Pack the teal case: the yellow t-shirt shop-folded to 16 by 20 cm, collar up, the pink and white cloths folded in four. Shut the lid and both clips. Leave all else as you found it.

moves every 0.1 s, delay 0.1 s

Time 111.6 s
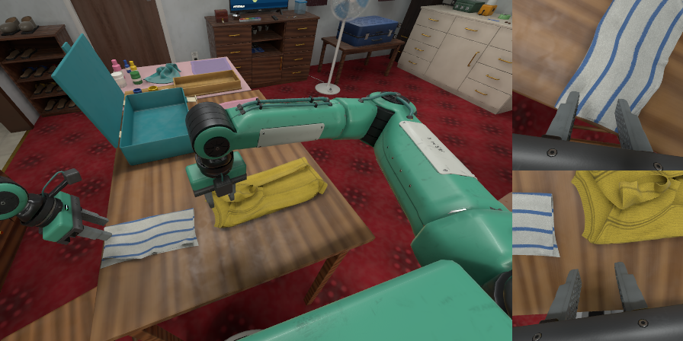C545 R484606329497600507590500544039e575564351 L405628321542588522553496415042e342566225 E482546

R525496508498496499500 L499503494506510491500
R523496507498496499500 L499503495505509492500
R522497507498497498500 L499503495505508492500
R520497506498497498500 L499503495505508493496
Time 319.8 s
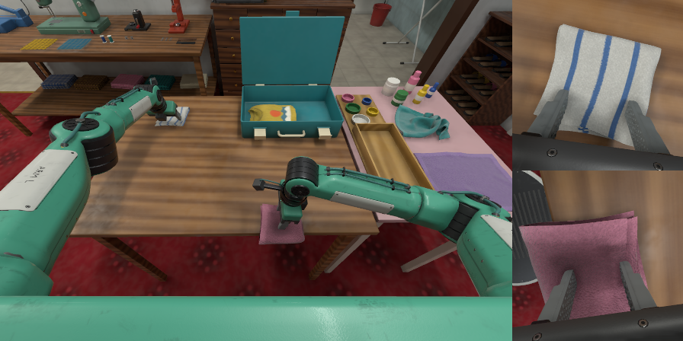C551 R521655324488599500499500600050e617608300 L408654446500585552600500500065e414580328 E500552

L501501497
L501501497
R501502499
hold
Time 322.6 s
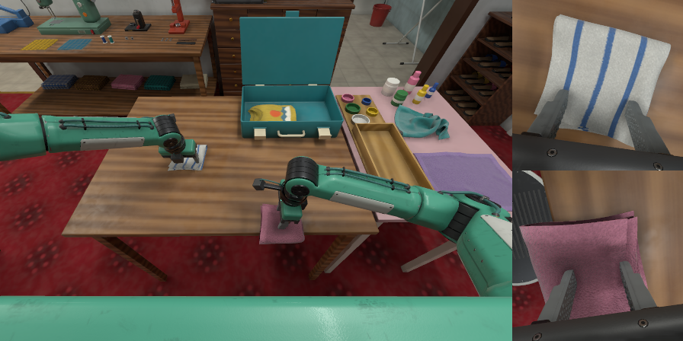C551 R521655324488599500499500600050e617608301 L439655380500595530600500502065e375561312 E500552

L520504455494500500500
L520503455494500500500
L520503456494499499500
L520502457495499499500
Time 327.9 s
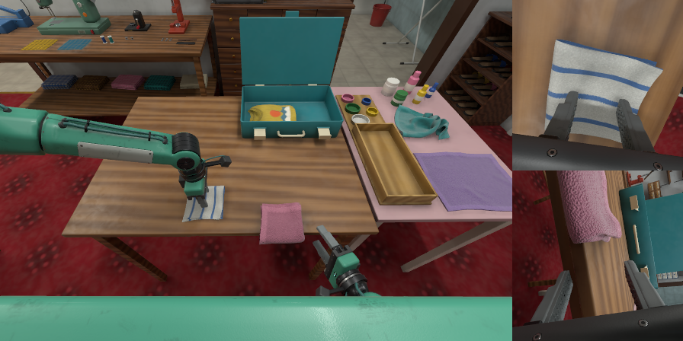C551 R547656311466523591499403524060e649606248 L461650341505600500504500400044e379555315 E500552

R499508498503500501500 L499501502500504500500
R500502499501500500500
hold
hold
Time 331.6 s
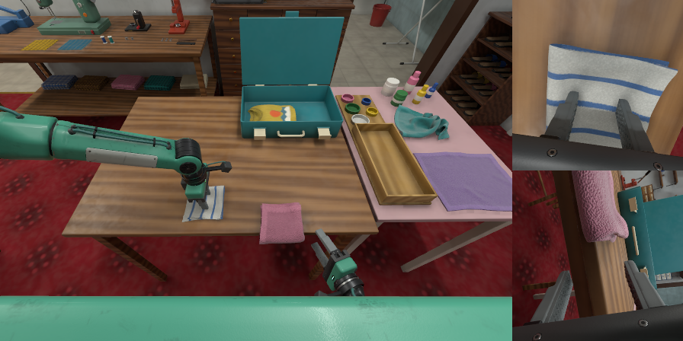C551 R546659310465521591500402522060e648608247 L461656342505600500500500400043e380559316 E500552

L503501487
L503501484
L504501483
L504501482
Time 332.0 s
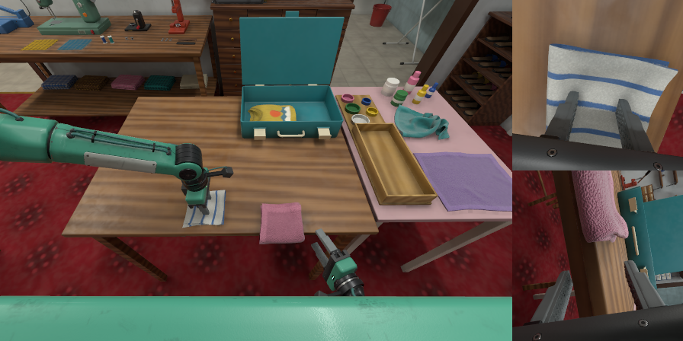C551 R546658311465521591500402522060e648608247 L462656336505600500500500400043e379559316 E500552

L504501481
L504501481
L504501482
L504501484
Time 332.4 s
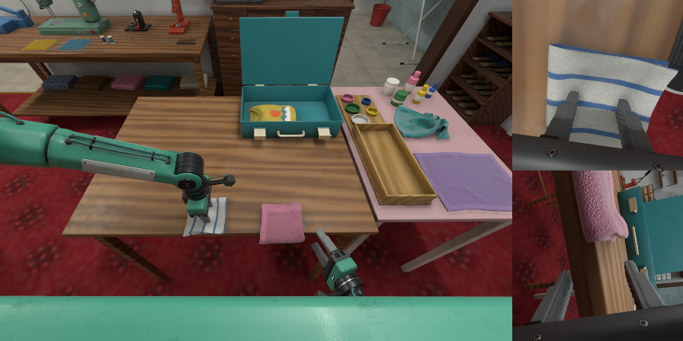C551 R546658311465521591500402522060e648608247 L465656328505600500501500400043e379560315 E500552

L503501486
L503501487
L502501489
hold
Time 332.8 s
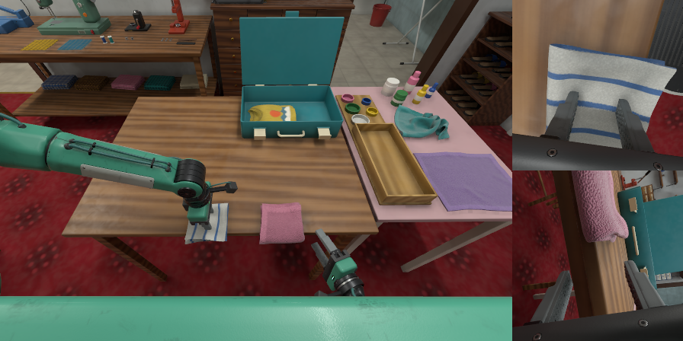C551 R546658311465521591500402522060e648608247 L466656324505600500500500400043e379561316 E500552

hold
hold
hold
hold
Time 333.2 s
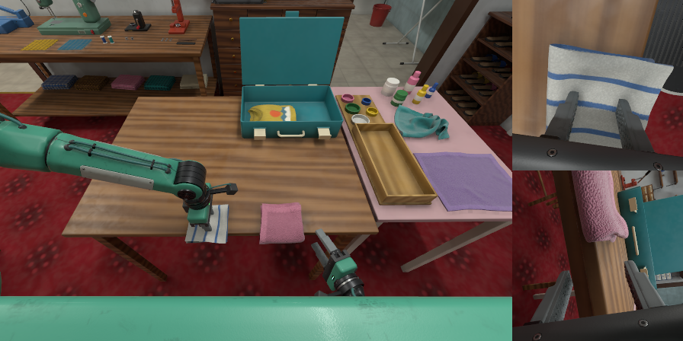C551 R546658311465521591500402522060e648608247 L466656324505600500500500400043e379561316 E500552

hold
hold
hold
hold
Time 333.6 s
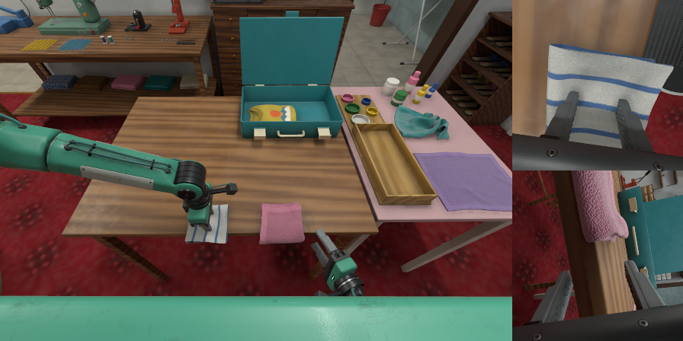C551 R546658311465521591500402522060e648608247 L466656324505600500500500400043e379561316 E500552

hold
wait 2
R496499500500501500500 L499497499502500499500
R491498500500502500500 L498492500505501499500
R487497500500503499500 L497487502507501499500
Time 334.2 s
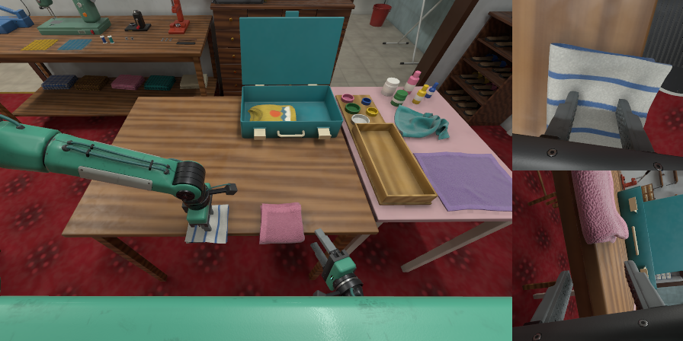C551 R544658311466521592500402522060e646610248 L465655324506600504500504400043e378561315 E500552

R485497500500504499500 L497486502507501499503
R482497500500504499500 L496487502508501498500
R480497500500504499500 L495490502509501498504
R479498499500504499500 L494493502510502498500
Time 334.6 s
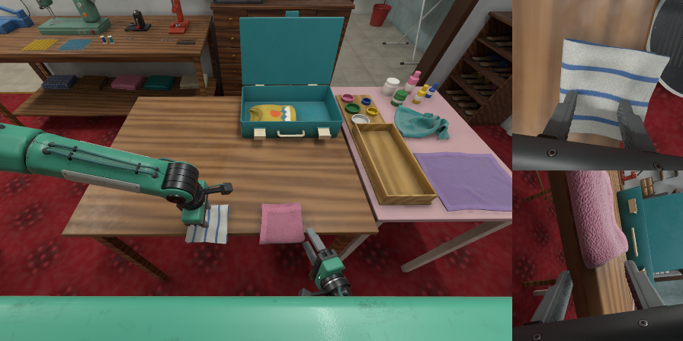C551 R537657311472521594500402522060e640618249 L464649325508598516499516401047e374559311 E500552

R478499499500504500500e478523506 L492496501511502498500
R478499500500503500500 L490497500512502498500
R479499501500503499500 L488497500513502498503
R481499500500503499500 L487497500513502498500
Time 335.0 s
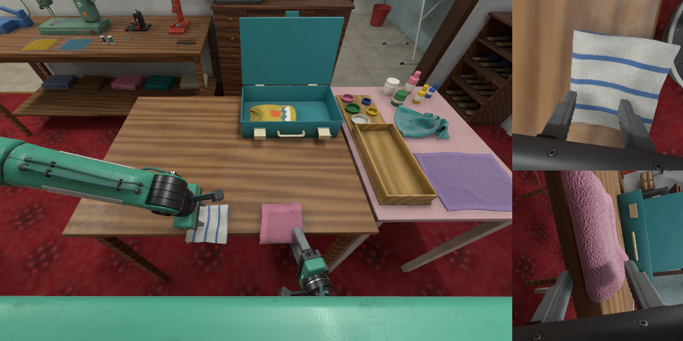C551 R528657312477522595500403522060e631628250 L460648326512594532496533406050e368561305 E500552

R483499499 L485497499513502497500
R487499499500501500500 L484497499514502497500e478507474
R490500500500501500492 L484496499515502497504e480507473
R494500500 L485497498515502498500
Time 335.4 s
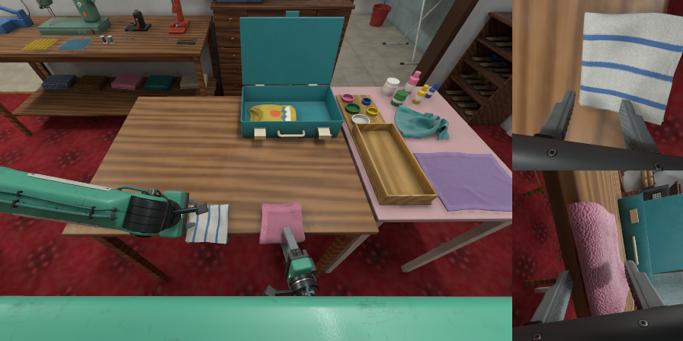C551 R522657312479522595500403522057e624633251 L453647326517585550496552415054e359564295 E500552

R499499499501501500486 L485497497515502498500
L487497496515502497500e482515466
R500499499500500500491 L488496496515502497500e483517463
L489497493515502497500
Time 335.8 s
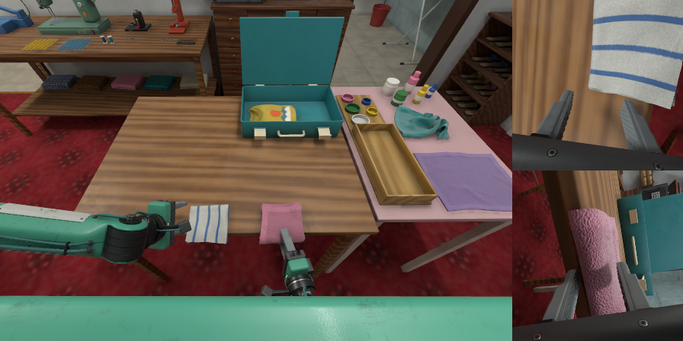C551 R521657312480521596500402522034e624634251 L447646325522571567496569428054e351570280 E500552

R500500500500500500492 L489499489515503497504
R501500499 L490500486515503498500
R501499499500500500492 L491501485515502498500
L493502485514502497500
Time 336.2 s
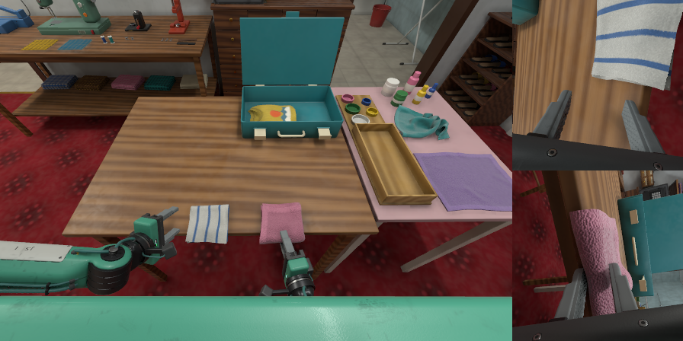C551 R521657312480521596500402522019e624634251 L442646320526554580496584445058e346574268 E500552

R501500500500500500492 L495502486513502497500e496511480
L497503488512502498500e498512485
R500500499500500500493 L499504490512502498503
L500507492511502498500
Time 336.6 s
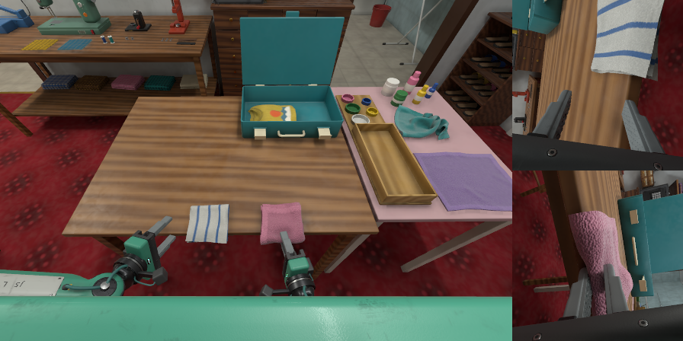C551 R521657312480521596500402522010e624634251 L440648315530537588498592462061e345579262 E500552

R501500499500500500495 L501511493509502499500
R501500499500500500495 L500514494508501499500
R501500499500500500495 L500515495507501499500
L501515496506501499500
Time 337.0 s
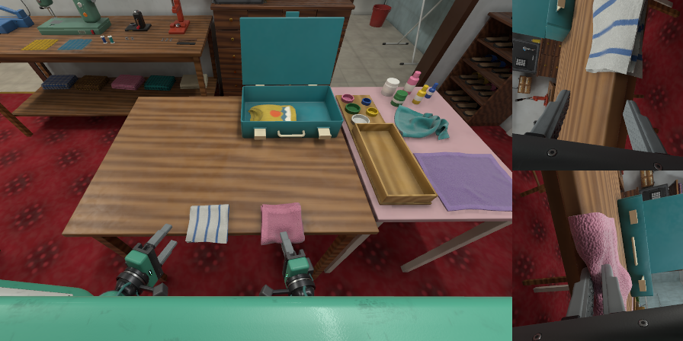C551 R521657312480521596500402522010e624634251 L440654313533525591499596473061e348585263 E500552

L502513496505501499500
L501507497
L500501499501500500500
hold
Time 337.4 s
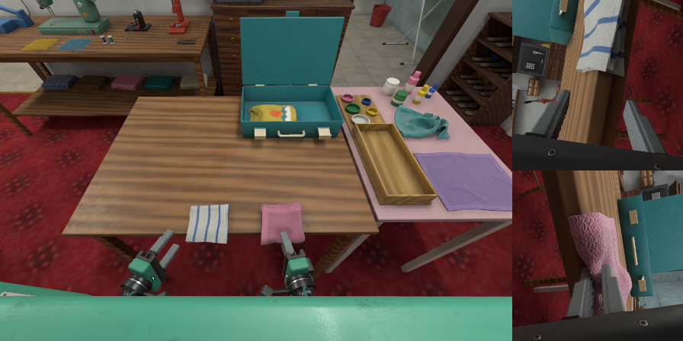C551 R521657312480521596500402522010e624634251 L440657312534521592500598478061e349589264 E500552

hold
hold
hold
L502499500
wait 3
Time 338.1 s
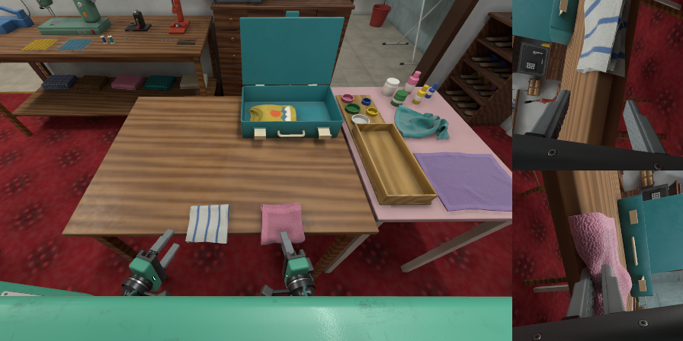C551 R521657312480521596500402522010e624634251 L441657312534521592500598478061e349589264 E500552

L503500500503500500500
L505500501507500500500
L510500502510500500500e511517512
L513500502512500500500e515521515
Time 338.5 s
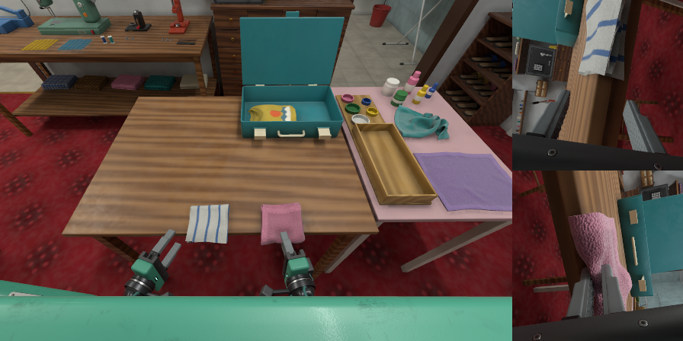C551 R521657312480521596500402522010e624634251 L443658313534513593500599487061e352593267 E500552

L516501502512500500500
L518501501510500500500
L519499501507500500500
L518498500504500500497
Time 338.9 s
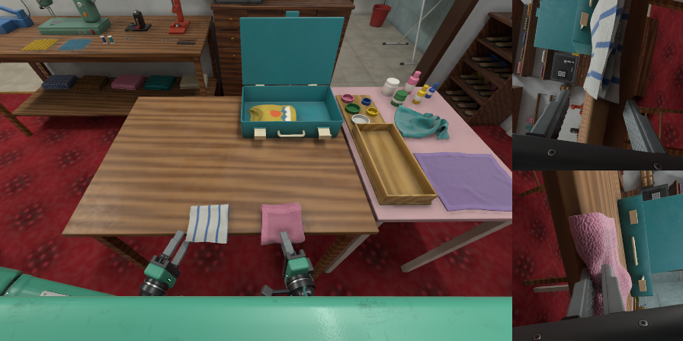C551 R521657312480521596500402522010e624634251 L450658314534499594500600501061e359602271 E500552

L518498500
L517497500501500501491
L515496500
L513497499500500500490
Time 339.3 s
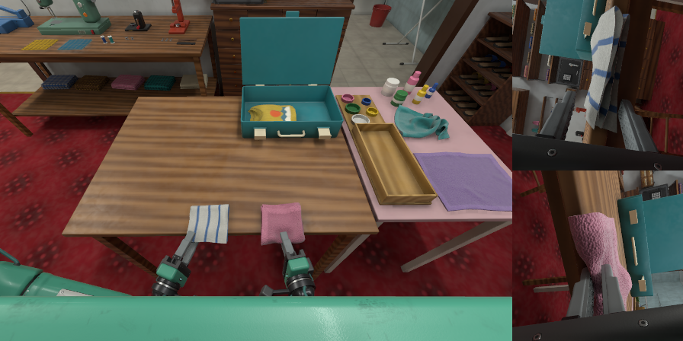C551 R521657312480521596500402522010e624634251 L457657314534497594500600503049e362607273 E500552

L513498499e509507507
L512498499500500500491e509506508
L511498499499500500500
L510499499498500500491
